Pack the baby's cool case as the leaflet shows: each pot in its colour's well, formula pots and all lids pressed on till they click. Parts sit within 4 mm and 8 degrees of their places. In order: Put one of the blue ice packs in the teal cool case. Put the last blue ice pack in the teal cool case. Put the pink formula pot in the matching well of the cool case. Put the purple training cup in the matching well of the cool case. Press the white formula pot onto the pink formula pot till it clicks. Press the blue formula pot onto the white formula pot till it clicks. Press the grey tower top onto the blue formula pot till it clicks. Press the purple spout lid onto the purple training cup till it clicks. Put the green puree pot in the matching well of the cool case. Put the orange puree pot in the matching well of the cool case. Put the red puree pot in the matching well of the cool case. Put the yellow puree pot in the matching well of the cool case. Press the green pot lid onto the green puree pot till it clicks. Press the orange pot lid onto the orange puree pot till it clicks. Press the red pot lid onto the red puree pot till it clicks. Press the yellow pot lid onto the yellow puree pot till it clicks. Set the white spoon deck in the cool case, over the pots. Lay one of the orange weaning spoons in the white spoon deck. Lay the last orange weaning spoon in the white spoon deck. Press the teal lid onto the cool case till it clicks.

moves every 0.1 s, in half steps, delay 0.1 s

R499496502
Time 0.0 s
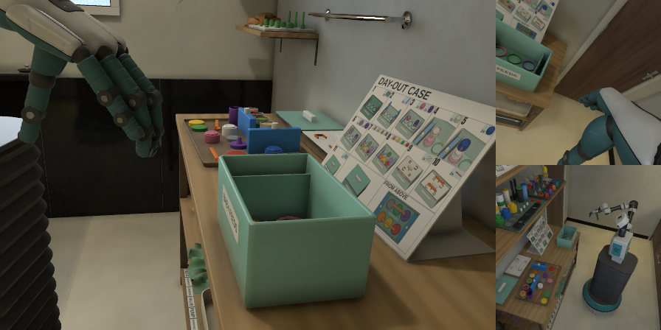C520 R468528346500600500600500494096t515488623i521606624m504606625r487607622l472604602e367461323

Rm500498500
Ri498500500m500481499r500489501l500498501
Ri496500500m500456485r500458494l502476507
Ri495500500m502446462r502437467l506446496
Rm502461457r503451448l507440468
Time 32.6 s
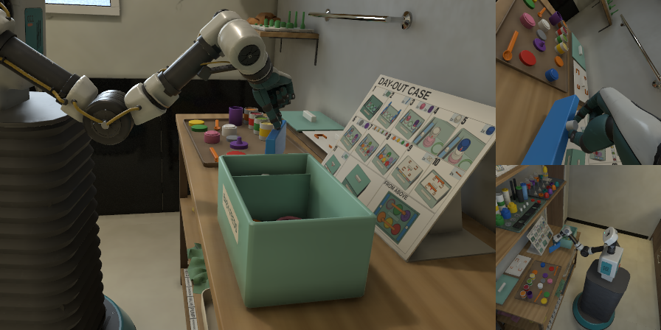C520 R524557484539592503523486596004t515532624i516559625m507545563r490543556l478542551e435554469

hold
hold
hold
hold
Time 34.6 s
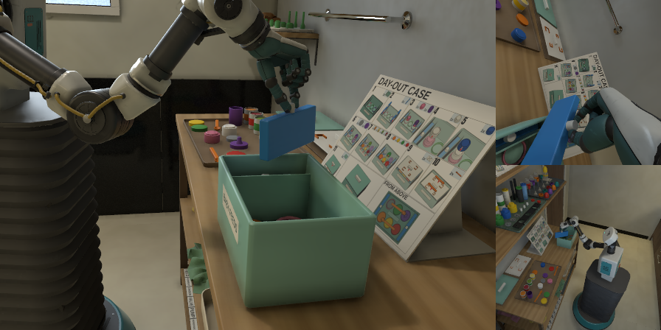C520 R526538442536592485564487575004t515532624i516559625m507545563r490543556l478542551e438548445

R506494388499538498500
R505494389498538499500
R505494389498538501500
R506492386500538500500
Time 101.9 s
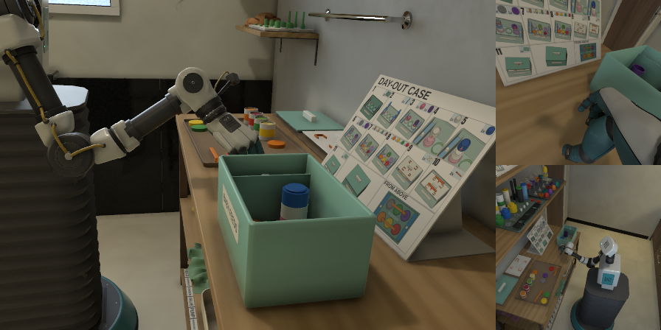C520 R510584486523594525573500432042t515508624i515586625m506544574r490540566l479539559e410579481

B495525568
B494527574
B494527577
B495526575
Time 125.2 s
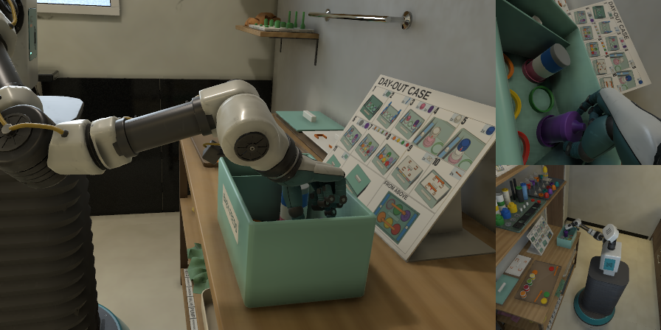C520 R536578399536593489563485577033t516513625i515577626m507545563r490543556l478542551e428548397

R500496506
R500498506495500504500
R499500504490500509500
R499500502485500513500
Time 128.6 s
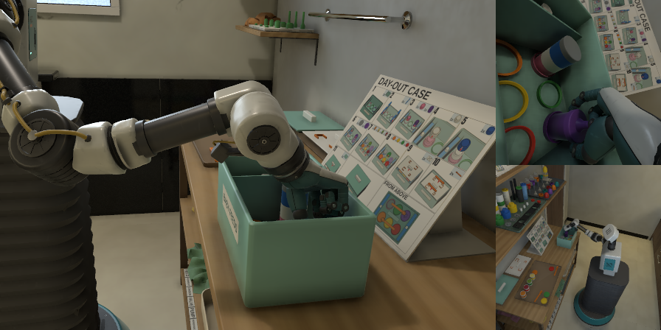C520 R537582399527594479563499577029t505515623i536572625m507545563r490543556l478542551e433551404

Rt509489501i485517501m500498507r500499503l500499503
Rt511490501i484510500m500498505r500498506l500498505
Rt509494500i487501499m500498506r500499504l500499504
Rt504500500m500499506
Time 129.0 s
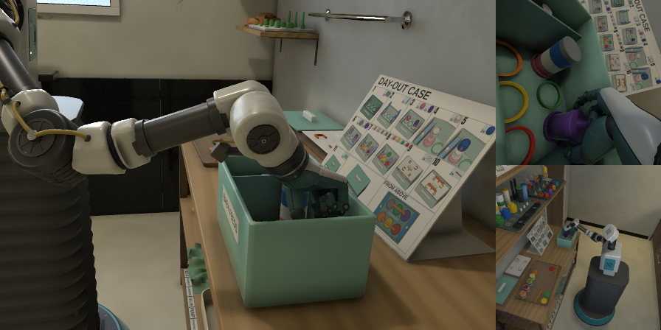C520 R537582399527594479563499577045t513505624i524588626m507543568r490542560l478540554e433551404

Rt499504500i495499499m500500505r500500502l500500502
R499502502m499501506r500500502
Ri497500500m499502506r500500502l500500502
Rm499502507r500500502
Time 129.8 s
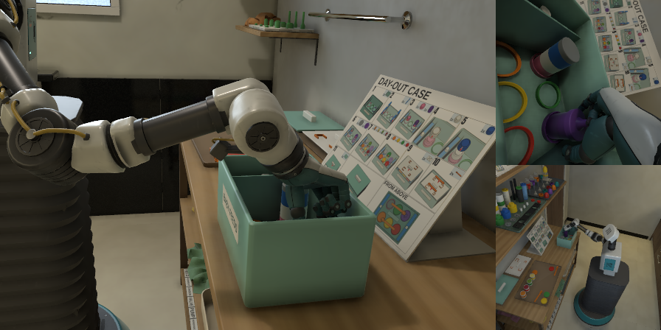C520 R537581399528594479563499577042t515507624i515586625m506543574r490541566l479540559e433551404

hold
R499478502m500502505
R499444502
R501408502m500499500
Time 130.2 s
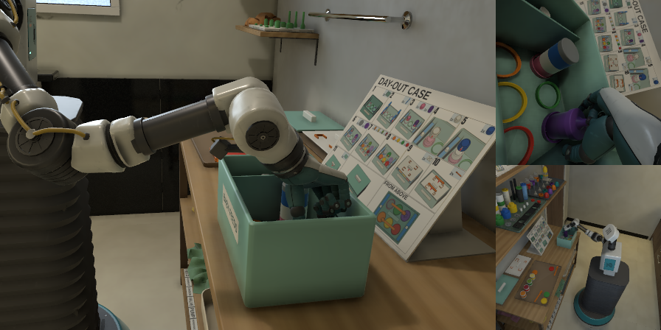C520 R536580399527594479563499577043t515508624i515586625m506545577r490540566l479540559e434550403

R497392503m500498496
R496392516502504499500m500498496
R499408534505510503500m500499497
R504440561508520506500
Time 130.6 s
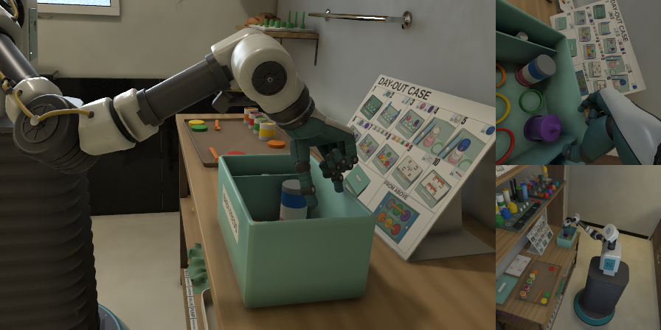C520 R537560400527594479564499577042t515508624i515586625m506544576r490540566l479540559e437544402

R508472583512528507500
R510492597514532506500
R509498599514534506500
R507500602514534506500
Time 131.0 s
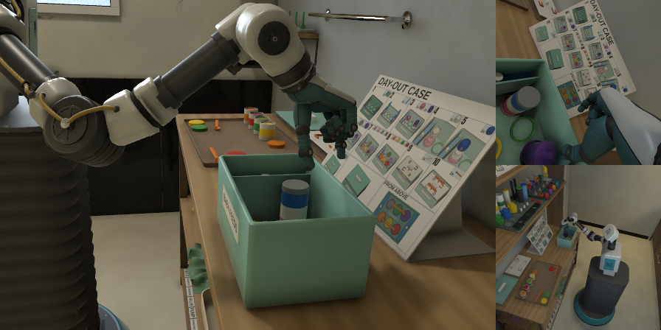C520 R538553415520596482577496564042t515508624i515586625m506543574r490540566l479540559e444547413

R507504602514534506500
R509508601515532508500
R509512599515532508500
R509516599514534506500
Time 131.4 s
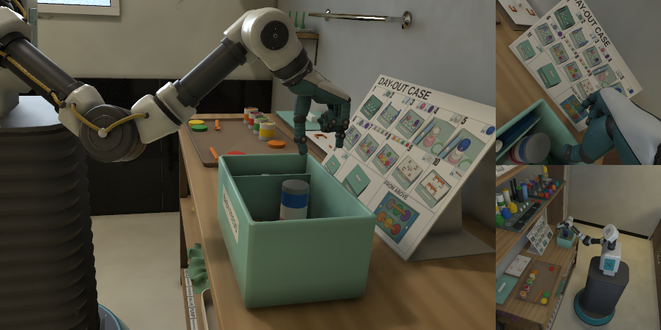C520 R540555437511599490590495543042t515508624i515586625m506543574r490540566l479540559e449552433

R507520602514534506500
R507522600514532506500
R508524595514532506500
R507526585512532507500
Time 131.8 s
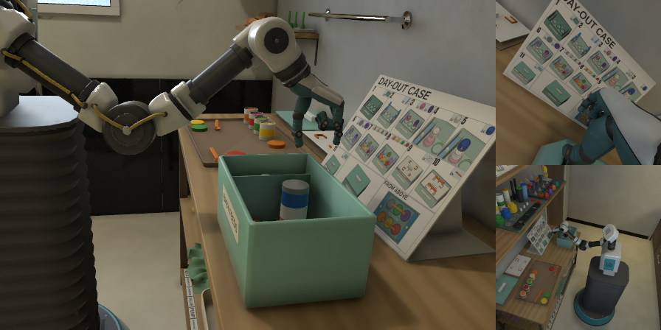C520 R543559458504600499598496519042t515508624i515586625m506543574r490540566l479540559e450554453

R505526571512530507500
R502530551507518504500
R501534533
R499522519
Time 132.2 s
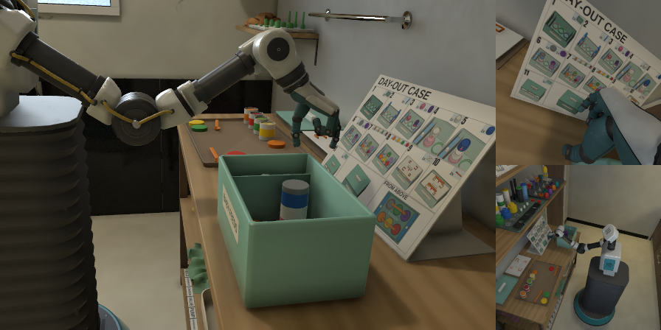C520 R544566473500600507600500499042t515508624i515586625m506543574r490540566l479540559e449554466

R498506507
hold
hold
B500502503
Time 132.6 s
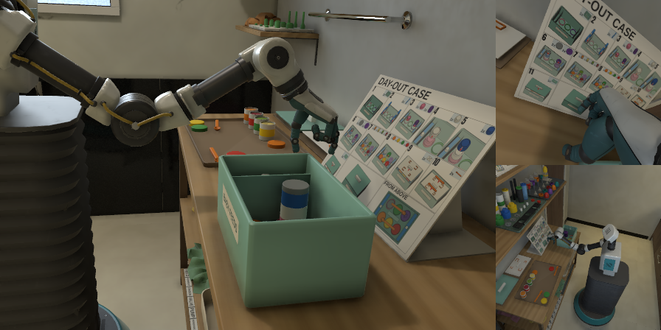C520 R544569475500600507600500499042t515508624i515586625m506543574r490540566l479540559e448554467

B502507513
B504514528
B506522543
B507529556
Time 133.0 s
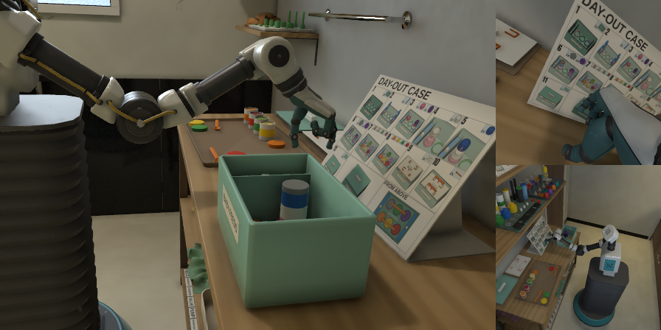C520 R545569488499600507600500505042t515508624i515586625m506543574r490540566l479540559e449554473

B508533564
B509537572
B509538574
B509539575
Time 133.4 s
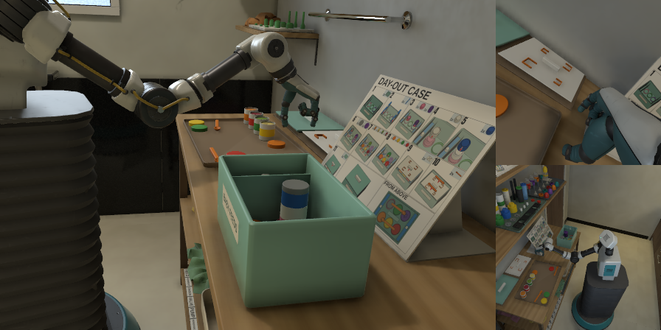C520 R542569539498600507597500524042t515508624i515586625m506543574r490540566l479540559e451554503

B508537571
B508533564
B507528554
R499496496502502499500 B505522543
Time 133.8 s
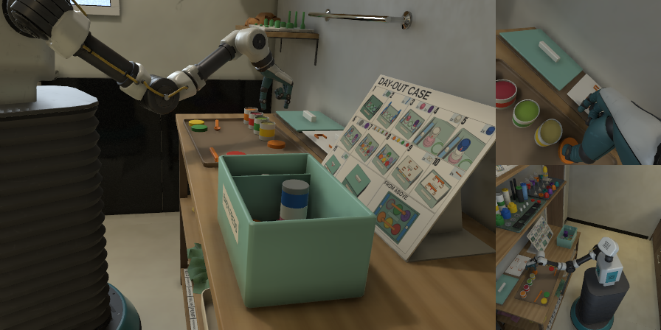C520 R528569589497600506590500543042t515508624i515586625m506543574r490540566l479540559e446555536

R499498498 B503514528
B502506513
hold
hold
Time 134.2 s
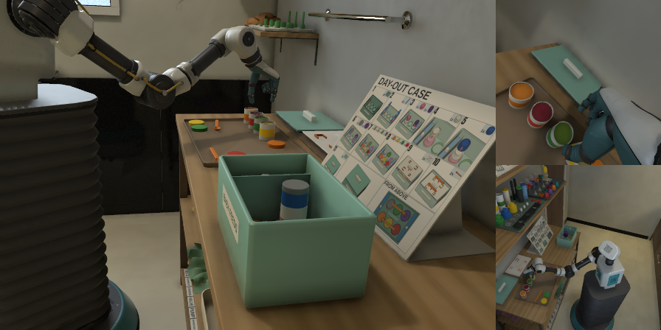C520 R521569605497600506588500548042t515508624i515586625m506543574r490540566l479540559e441555550

hold
hold
hold
hold
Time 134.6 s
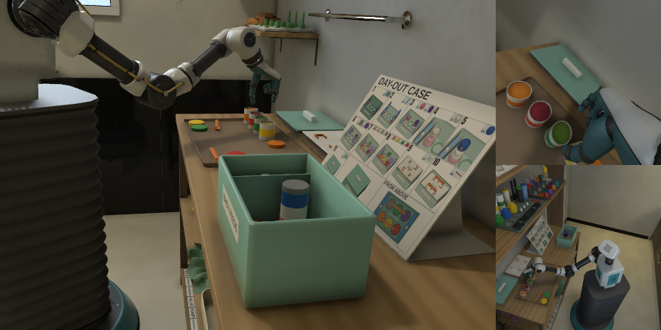C520 R522569605497600506588500548042t515508624i515586625m506543574r490540566l479540559e442555550

hold
R498496499
hold
hold
R496524501
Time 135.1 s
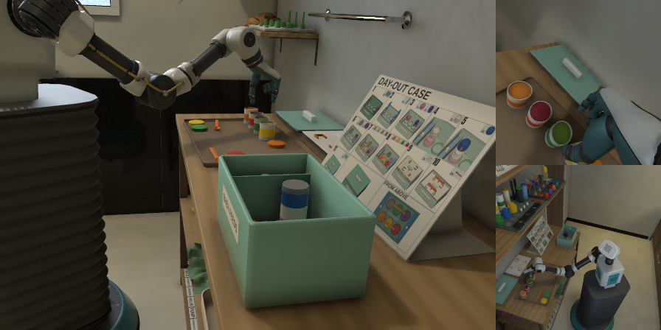C520 R522569605497600506588500548042t515508624i515586625m506543574r490540566l479540559e442555550

R496550501
R494564500
R496556499
R496544499
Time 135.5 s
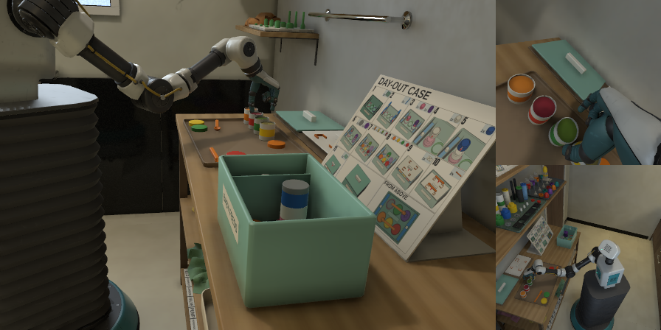C520 R521578605497600506588500548042t515508624i515586625m506543574r490540566l479540559e440558549

R498530501
R498514501
hold
hold
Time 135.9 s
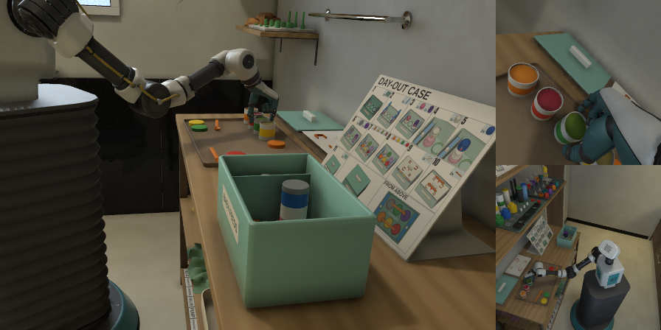C520 R521586605497600506588500548042t515508624i515586625m506543574r490540566l479540559e438560547

Rt500506500i500494500
Rt500512500i500488500
Rt500512500i500488500
Rt500510500i500490500
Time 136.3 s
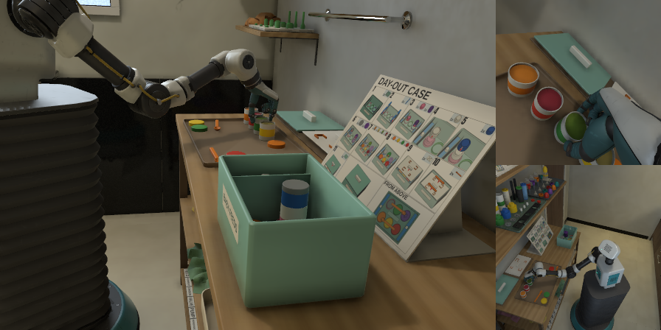C520 R521586605497600506588500548030t515515624i515578626m506543574r490540566l479540559e438560547

Rt500501500i501496500
Rt501507499i502490498m500500497r500501498l500500498
Rt501514497i502483496r500500497
Rt501517497m500500497r500500497l501500497
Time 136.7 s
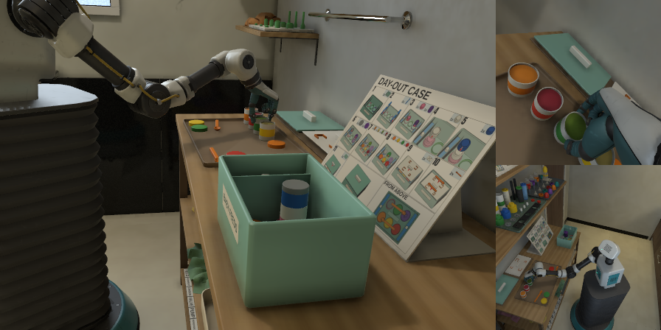C520 R521585605497600506588500548029t515515625i516575625m506543573r490540565l479540558e438560547

Rt501519497i501483497m500500497r500500497
Rm500500497r500500497l501500498
Rm500500497r500500497l500500498
Ri502482496m500500497r500500497l500500498
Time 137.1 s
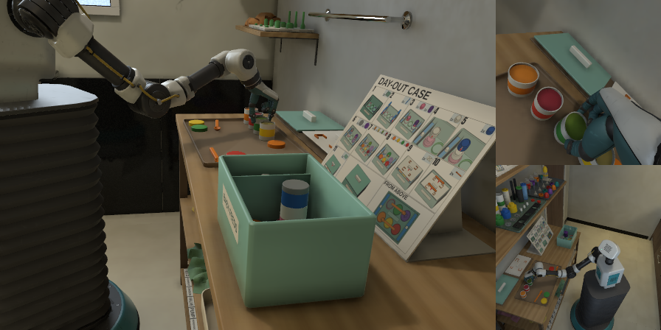C520 R521586605497600506588500548028t515516624i514575625m506543569r490540561l479540555e438560547

hold
R498492501m500500497r500501498l500501498
R498482501
R498466501
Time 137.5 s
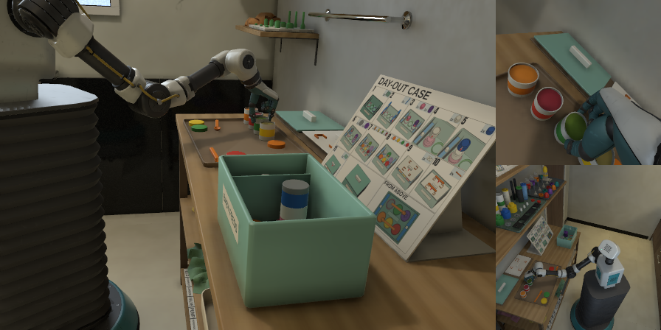C520 R521585605497600506588500548028t515516624i514575625m506543565r491541558l479540553e438560547

R498442499m500501498r499501498l500501499
R497424497
R504412484
R512410468500504500500m500501499r500502499l500500499
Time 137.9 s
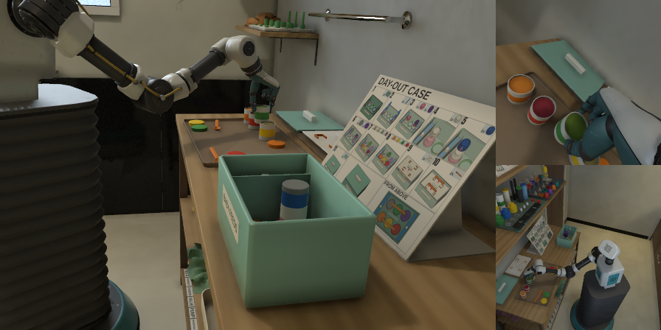C520 R521573604497600507588500548028t515516624i514575625m506544563r490541556l478541552e440557549

R523430448500516500500
R529454432498526501500
R535468418498532501500
R540470410500532500500
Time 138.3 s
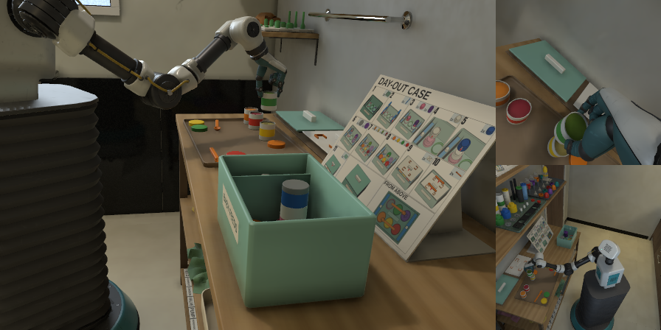C520 R527561593497600506593500536029t515516624i514575625m506545562r490543556l478541551e446554546

R540472406500530500500
R542472405500530500500
R541472408500530500500
R540470406500532500500
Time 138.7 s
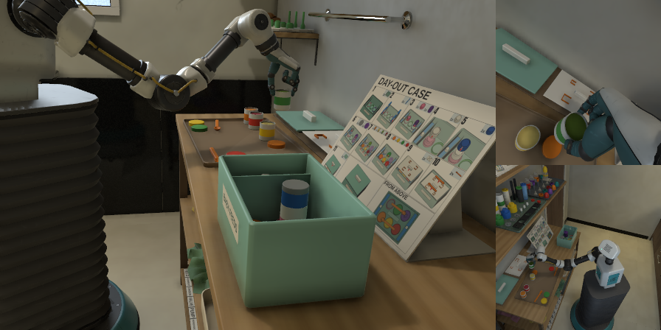C520 R536556573499600507599500515029t515516624i514575625m506545562r490543556l478541551e453553536

R541470408500530500500
R541472408498530501500
R541472408498530499500
R538472413499530498500
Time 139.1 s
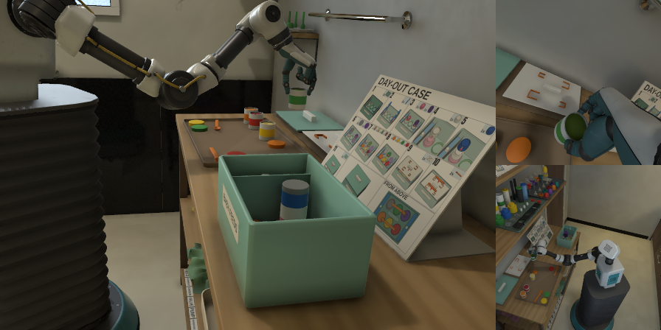C520 R545551554500600507600501493029t515516624i514575625m506545562r490543556l478541551e460550526

R530476427499524498500
R521482447500518500500
R509488473
hold
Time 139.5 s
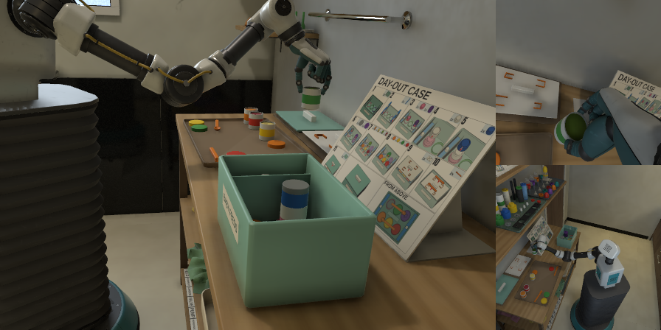C520 R551548540501600507597500477029t515516624i514575625m506545562r490543556l478541551e465545518

hold
hold
hold
B500500499
B499498492
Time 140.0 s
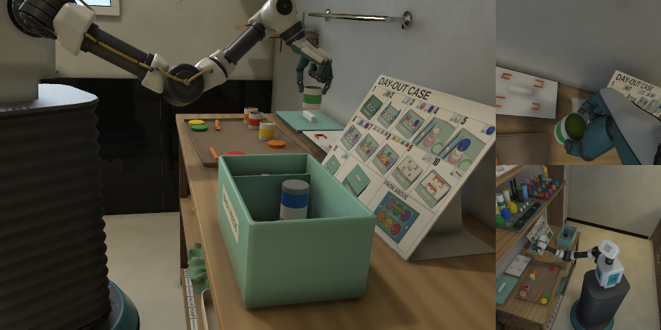C520 R552547539502600507597500477029t515516624i514575625m506545562r490543556l478541551e465545518

B497493480
R497496497t500519497 B496488465
B494484451
B492481440
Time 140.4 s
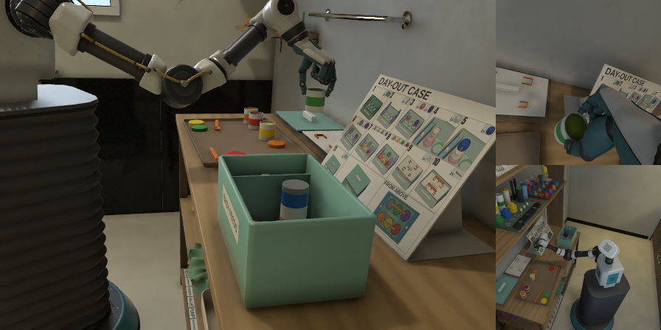C520 R553547527502600507596500472029t515516624i514575625m506545562r490543556l478541551e465545509

B490479433
B490477427
B490476425
B490477427
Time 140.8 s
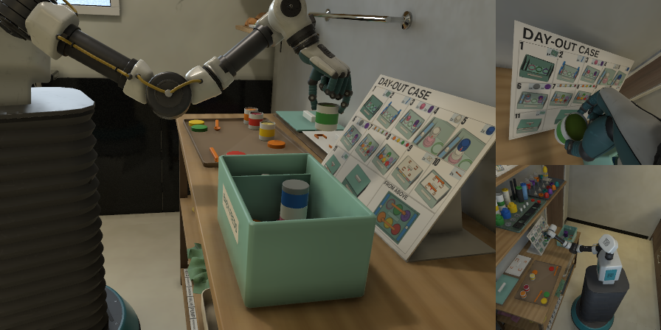C520 R551548479503600506589500454029t514516624i514575625m506545562r490543556l478541551e462545479

B490478432
B492481440
B494484451
B495489464
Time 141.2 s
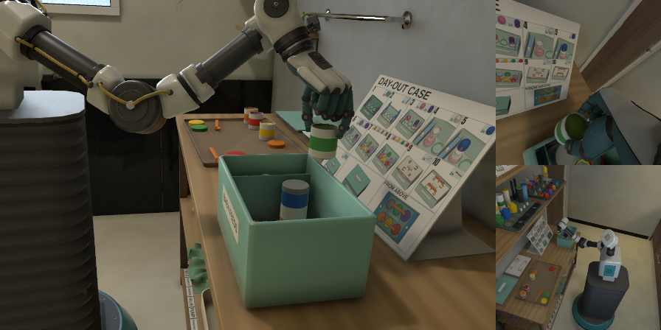C520 R540548432504600506578500437029t514516624i514575625m506545562r490543556l478541551e453545450

B497493478
hold
hold
hold
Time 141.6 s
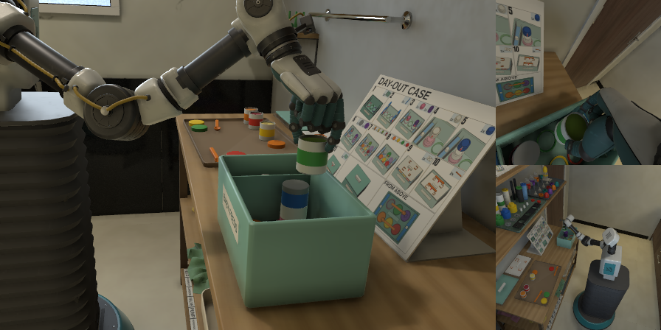C520 R533547416505600506573500432029t514516624i514575625m506545562r490543556l478541551e448545440

hold
hold
hold
hold
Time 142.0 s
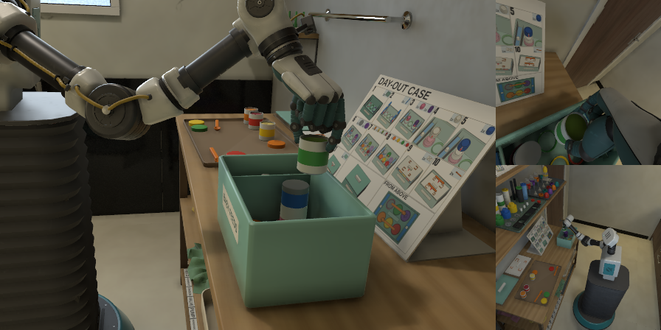C520 R534548416505600505573500432029t514516624i514575625m506545562r490543556l478541551e448545440

hold
R496524501502500499500
R496556501
R498584499502502499500
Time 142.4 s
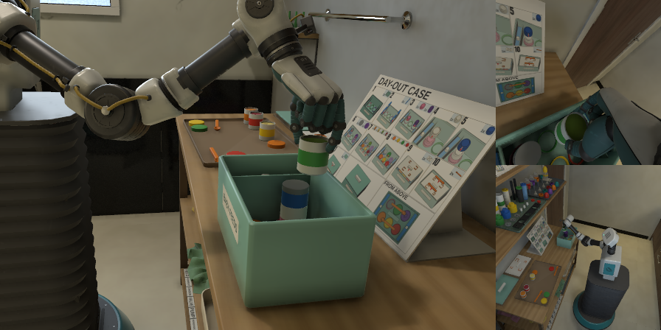C520 R534549416505600506573500432029t514516624i514575625m506545562r490543556l478541551e447546440

R498592501
R498594501
R497590503
R497570503
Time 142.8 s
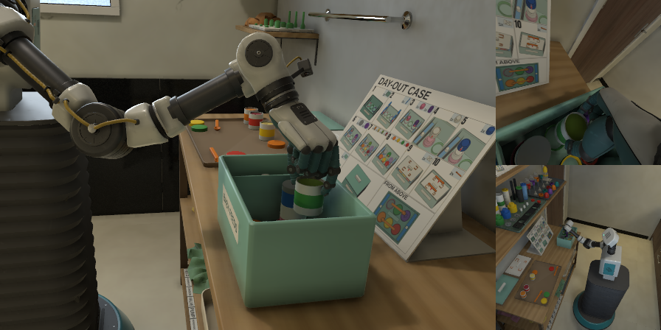C520 R534569416505600507572501431029t514516624i514575625m506545562r490543556l478541551e441554438

R497552503
R498534501
R496526501t503518497
R496512501
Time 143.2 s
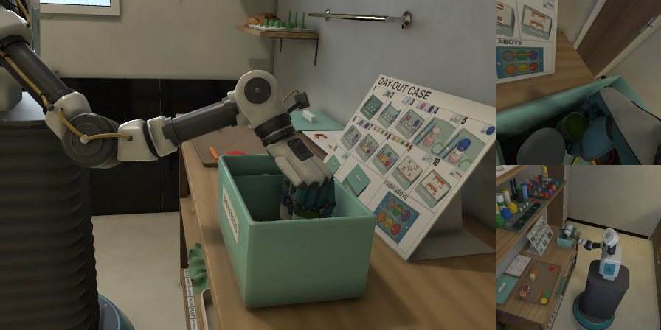C520 R534582416505600507573501431029t514516624i514575625m506545562r490543556l478541551e437559439

hold
R498496501
hold
Rt500514498i502487498
Rt500505500i501496500
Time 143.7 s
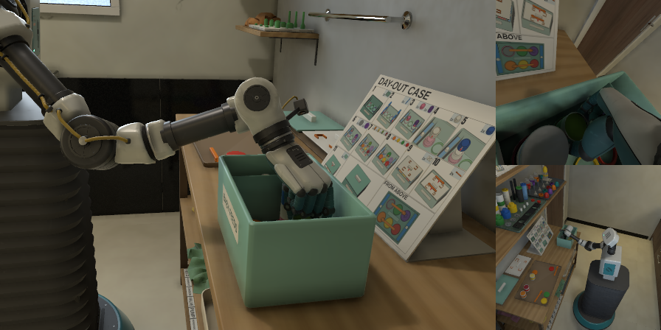C520 R534584416505600507573501431029t515516624i514575625m506545562r490543556l478541551e436559439

Rt500499500i500501500
Rt500497500i499503500
Rt500495500i499505500
Rt500494500i500507500m500499505r500498504l500499504
